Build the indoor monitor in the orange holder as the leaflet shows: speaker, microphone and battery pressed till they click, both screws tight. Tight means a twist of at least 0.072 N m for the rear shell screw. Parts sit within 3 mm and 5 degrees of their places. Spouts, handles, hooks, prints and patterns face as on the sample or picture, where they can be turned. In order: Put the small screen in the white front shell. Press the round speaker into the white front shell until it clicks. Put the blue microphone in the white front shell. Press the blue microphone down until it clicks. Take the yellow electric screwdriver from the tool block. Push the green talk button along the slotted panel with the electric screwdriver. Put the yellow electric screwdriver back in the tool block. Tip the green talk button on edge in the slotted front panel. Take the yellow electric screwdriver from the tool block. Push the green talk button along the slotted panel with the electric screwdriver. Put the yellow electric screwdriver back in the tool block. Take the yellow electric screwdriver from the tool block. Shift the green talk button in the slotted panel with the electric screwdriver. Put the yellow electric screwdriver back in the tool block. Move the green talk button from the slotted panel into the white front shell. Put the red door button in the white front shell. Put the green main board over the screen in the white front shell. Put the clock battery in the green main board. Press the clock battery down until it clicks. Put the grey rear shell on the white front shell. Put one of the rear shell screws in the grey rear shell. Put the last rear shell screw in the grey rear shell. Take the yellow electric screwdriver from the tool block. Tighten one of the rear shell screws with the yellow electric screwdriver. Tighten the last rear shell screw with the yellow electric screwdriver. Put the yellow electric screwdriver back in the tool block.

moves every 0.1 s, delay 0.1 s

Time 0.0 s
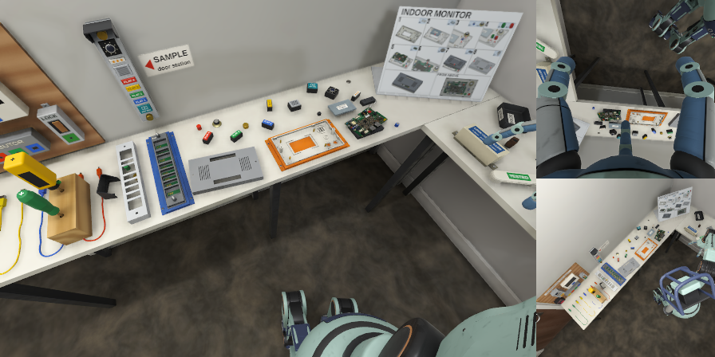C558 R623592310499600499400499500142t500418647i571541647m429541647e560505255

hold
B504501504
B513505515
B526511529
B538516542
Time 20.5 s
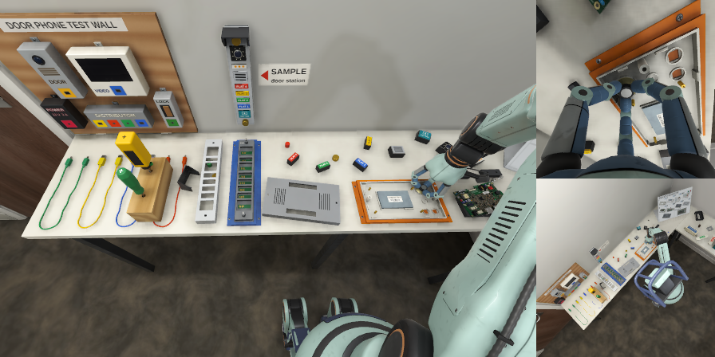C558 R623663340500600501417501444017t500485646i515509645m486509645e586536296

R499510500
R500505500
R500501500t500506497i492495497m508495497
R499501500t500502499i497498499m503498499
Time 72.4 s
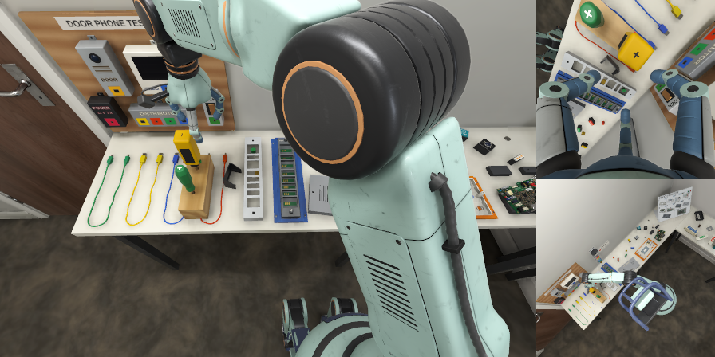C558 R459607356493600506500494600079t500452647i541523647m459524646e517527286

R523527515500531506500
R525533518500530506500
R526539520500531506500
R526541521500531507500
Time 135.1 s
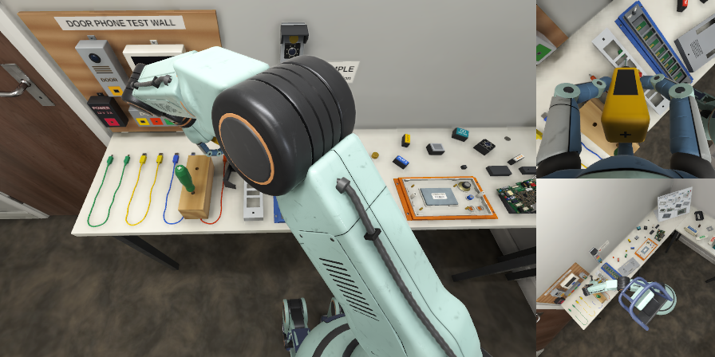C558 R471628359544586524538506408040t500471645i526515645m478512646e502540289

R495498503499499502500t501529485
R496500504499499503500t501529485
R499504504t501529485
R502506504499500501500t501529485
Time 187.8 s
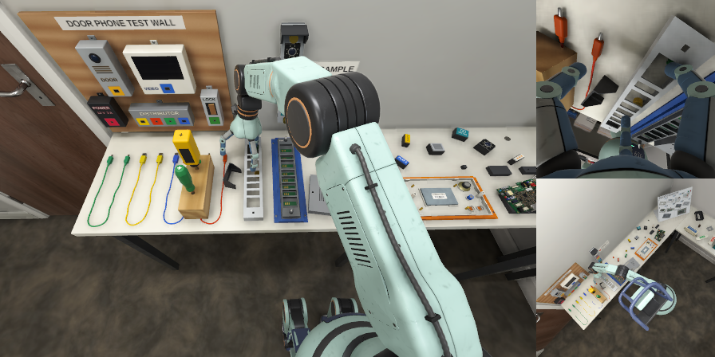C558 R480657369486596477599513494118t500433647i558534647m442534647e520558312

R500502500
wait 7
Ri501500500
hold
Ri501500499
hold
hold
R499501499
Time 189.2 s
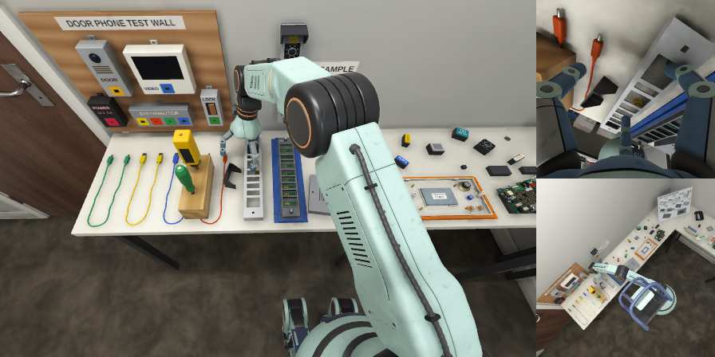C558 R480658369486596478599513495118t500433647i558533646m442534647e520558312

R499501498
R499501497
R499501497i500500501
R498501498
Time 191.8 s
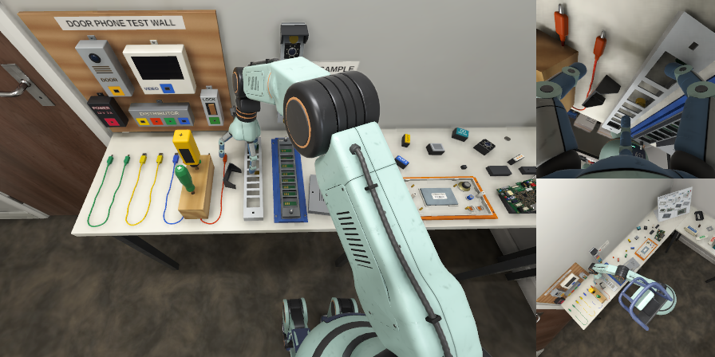C558 R479658367486596477599513494118t500433647i558534647m442534647e520558311

R502498503
R504499504
R504499504
R504500504
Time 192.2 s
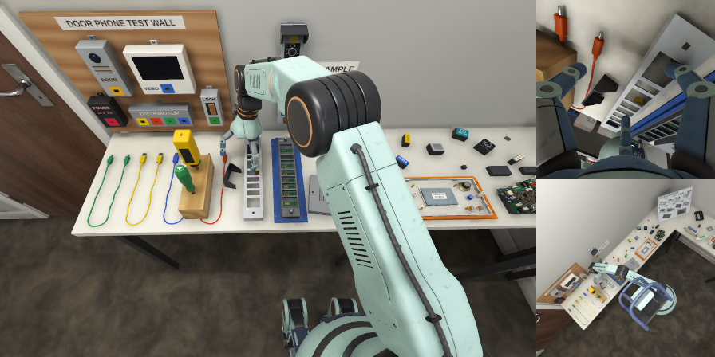C558 R480657369486596477599513494118t500433647i558534647m442534647e520558312

R503501504
R502500503
R501500502
R501500501i503500499
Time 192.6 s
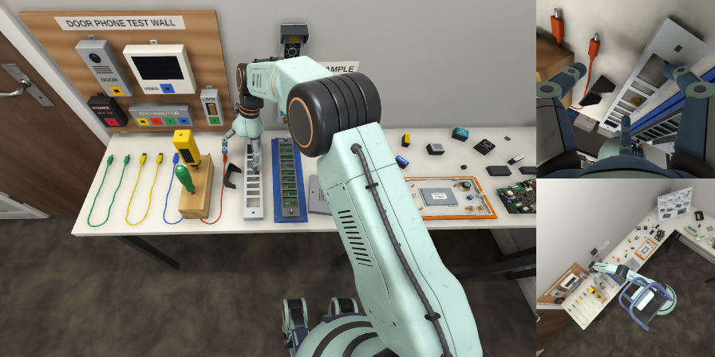C558 R481657370486596477599513494116t500433647i555533647m442534647e521559312

hold
Ri504501499
Ri505501499
Ri505502499
Ri506502499
hold
Ri507502499
hold
Ri507502498
R499499500i508502498
R499498498
R499495498i508502498
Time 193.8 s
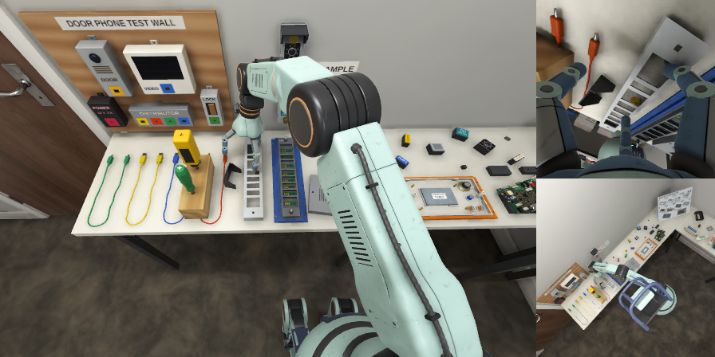C558 R481657370486596477599513494117t500433647i557533647m442534647e521558312

R499491498
R499486498
R500483498i497499501
R500488499i495499502
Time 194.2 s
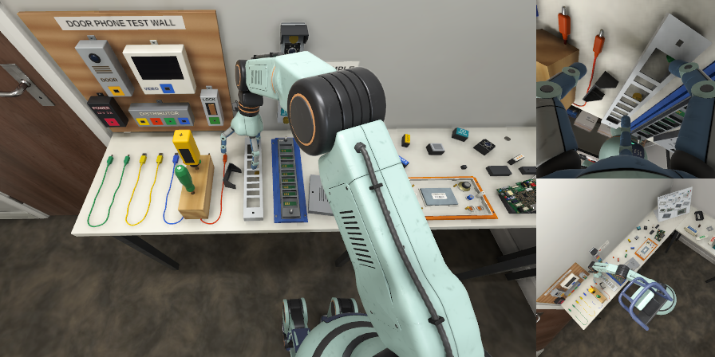C558 R481652369486596477599513494121t500433647i564535645m442534647e521555310

hold
Ri497499501
hold
hold
R500496500
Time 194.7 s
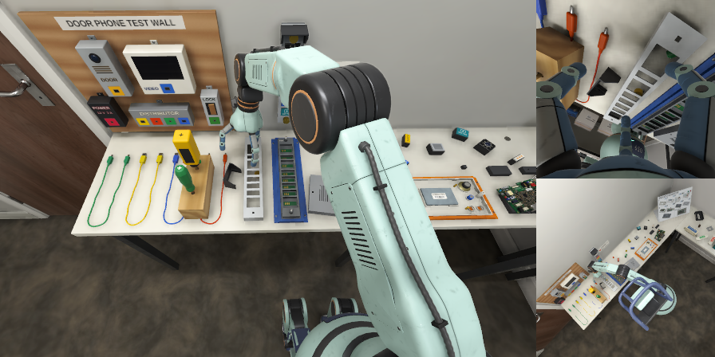C558 R480650369486596477599513494118t500433647i559534647m442534647e521554310

R500489499500499500500
R499480499501495501500
R497473498502490502500t500505500i495498500m504497500
R494471497504482503500t500511500i490495500m509494500
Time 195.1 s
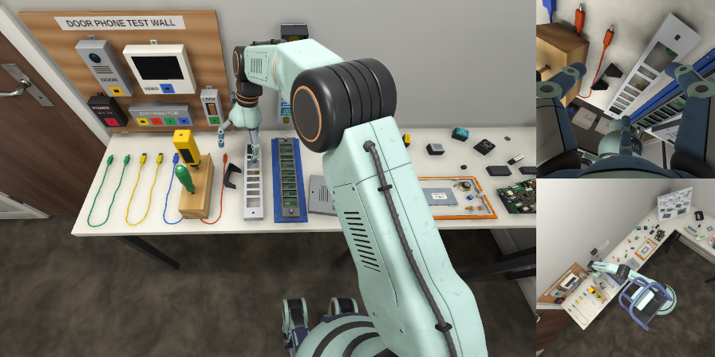C558 R480644368486596477599514500118t500433647i558533647m443534647e521552309

R491474495505474505500t500511500i490494500m509494500
R490478494505470505500t500508500i490494500m509495500
R491480495506470505500t500504500i490494500m510495500
R491480495506470505500t500504500i490494500m510495500
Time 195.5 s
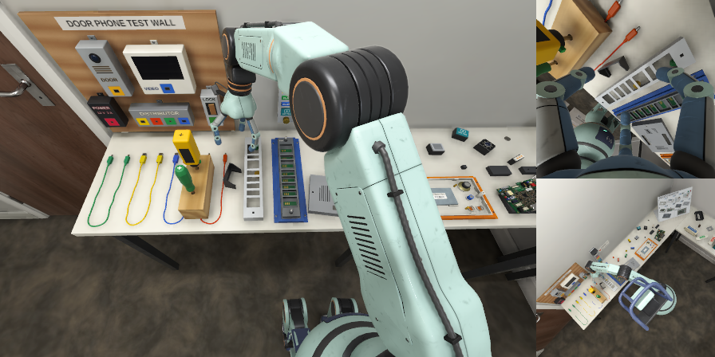C558 R476632366488597480588520544090t500445647i545526647m455526647e520545304

R490480495505470505500t500506500i490494500m510494500
R490481495505470504500t500508500i496498500m505497500
R490481495505470504500t500509500i496497500m504497500
R490481494505469504500t500501500i498499500
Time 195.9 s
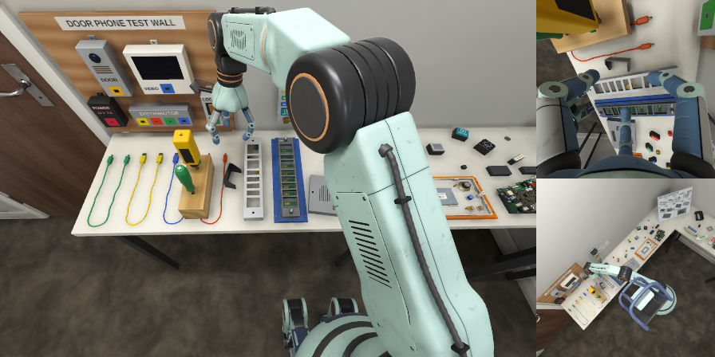C558 R472624364489598483557520579071t500454647i537521647m463521647e519541301

R491482494505470504500t500508499i486492497m513492497
R491481495505470504500t500505500i498499500m502499500
R491480495504469503500t500505500
R490481495504470503500t500502500
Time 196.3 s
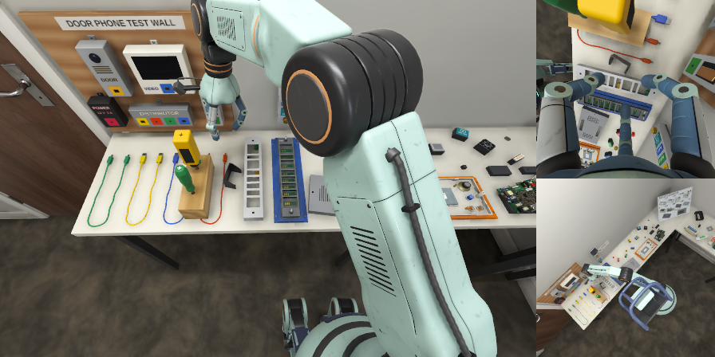C558 R468615362491599485514516598060t500460647i532518646m468518647e517538298

R489482494505470503500m498501500
R488484493505470502500
R485486492505470501500
R482490491505470501500
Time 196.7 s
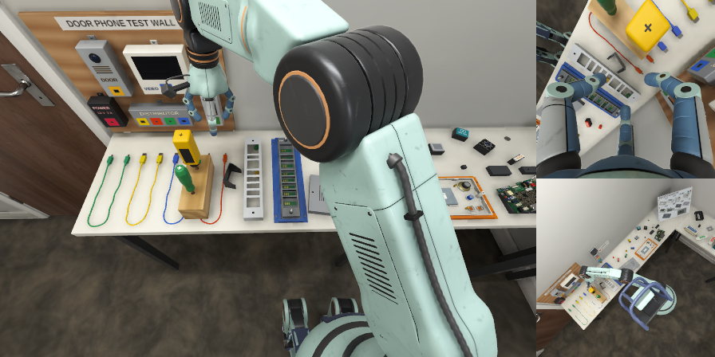C558 R462608359493599489469508595062t500461646i534519647m466519647e515536294

R480492489505469501500
R478494488506469500500
R476496487506470499500
R475499487505473498500
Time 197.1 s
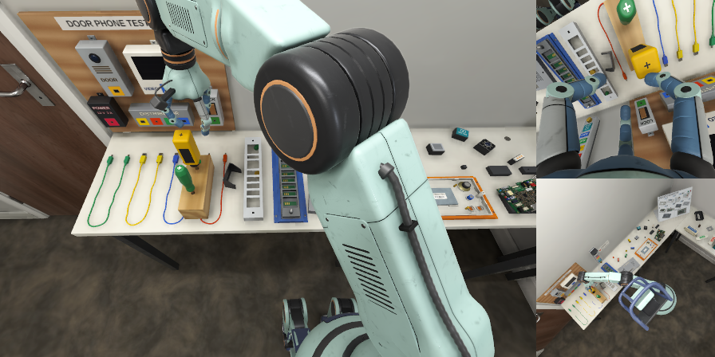C558 R453605354497600495429501571062t500461646i534519647m466519647e510535291

R478500488505476498500
R484500491503482499500
R490500495502489499500
R495500498
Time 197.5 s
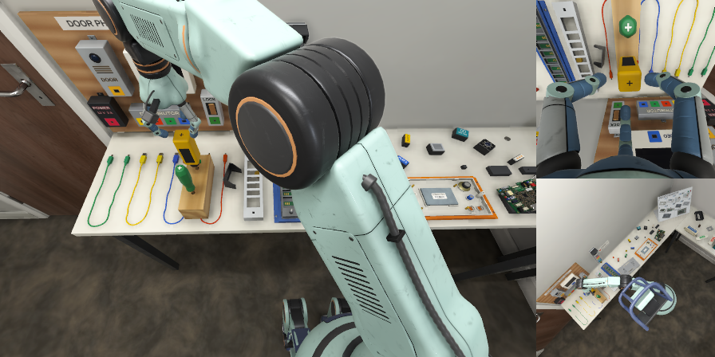C558 R446605351500600500413500549062t500461646i534519647m466519647e506536288

hold
hold
hold
hold
R500505500
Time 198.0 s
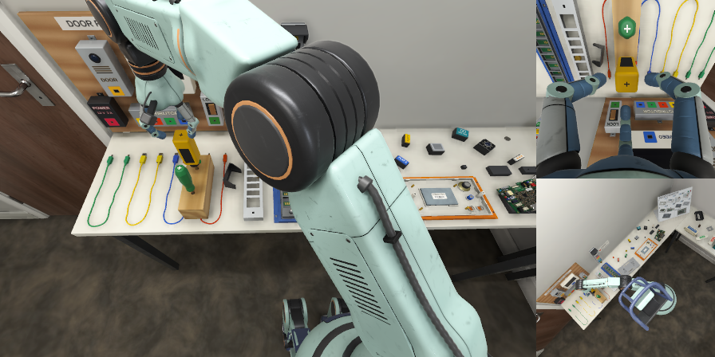C558 R445605351500600500412500548062t500461646i534519647m466519647e505536288

R500510500
R500518500
R499526501
R499531501
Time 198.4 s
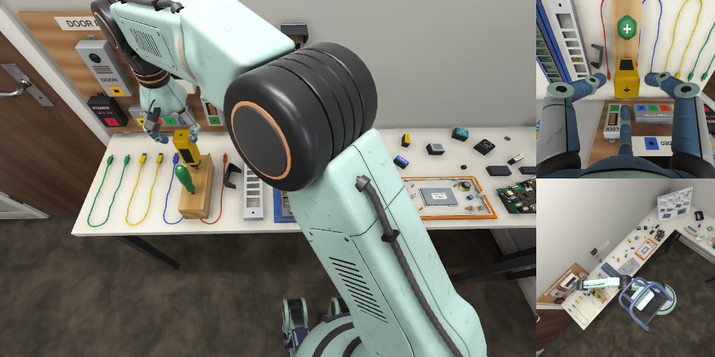C558 R445613351500600500412500548062t500461646i534519647m466519647e505537289

R500532500
R500530500
R500526500
R500517502
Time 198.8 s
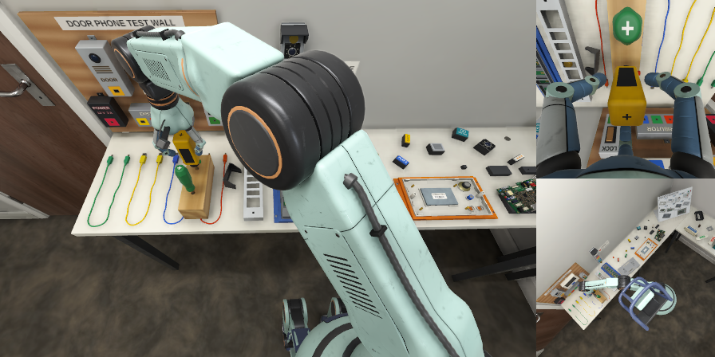C558 R445626351500600500412500548062t500461646i534519647m466519647e504540291

R500509503
hold
hold
Rt500506500i494497500m505497500
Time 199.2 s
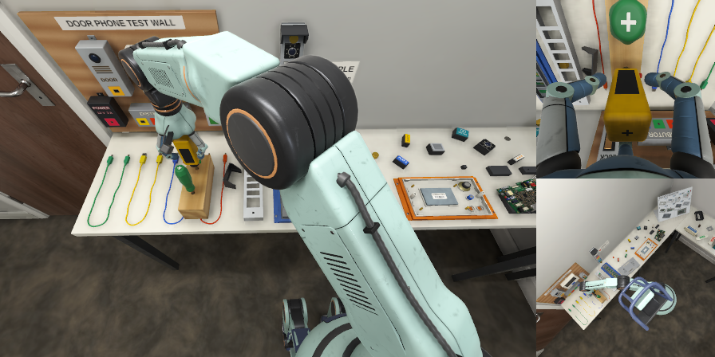C558 R445628352500600500412500548062t500461646i534519647m466519647e503541291

Rt500512500i489494500m511494500
Rt500512500i489494500
Rt500503500i498499499m502499499
Rt500510496i485490493m513493494
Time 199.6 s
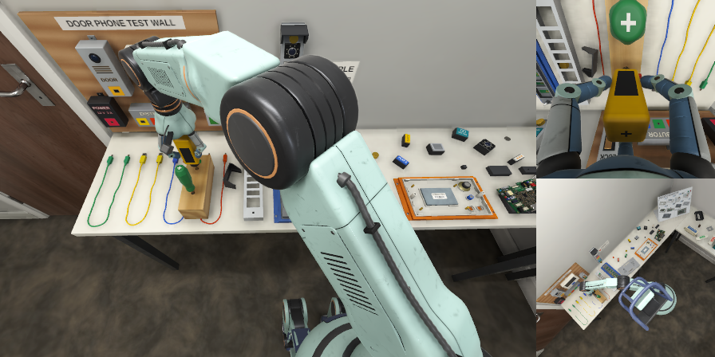C558 R445628352500600500412500548045t500470647i527517648m474515647e503541291

Rt500522489i471481482m527485484
Rt500530484i463477474m535480477
Ri464477475m532481479
Ri465477476
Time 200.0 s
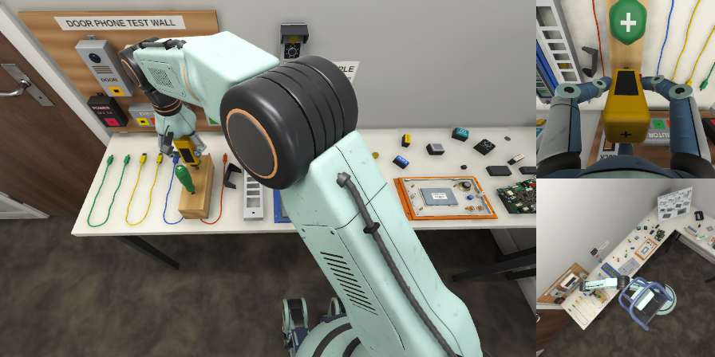C558 R445628352500600500412500548040t500472645i525516646m477513645e503541291

Rm531482480
Ri465476476
hold
hold
R500499500
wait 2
R500494500i466475476
R500487500
R500480500
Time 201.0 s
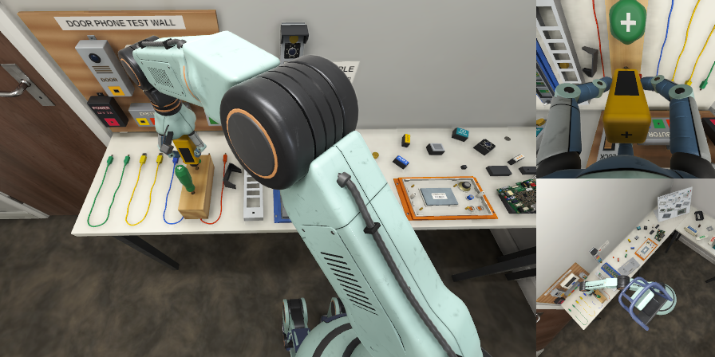C558 R445627352500600500412500548040t500472645i525516646m477513645e504541291

R500475500
R500472500
R500472500
R501472500
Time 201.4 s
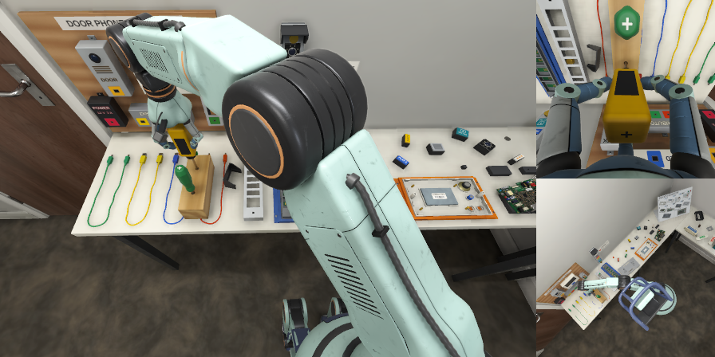C558 R445616352500600500412500548040t500472645i525516646m477513645e505538290

R502473500501498500500i466474476m531483481
R509482502504490497500
R516491503507481495500
R519497504509477493500
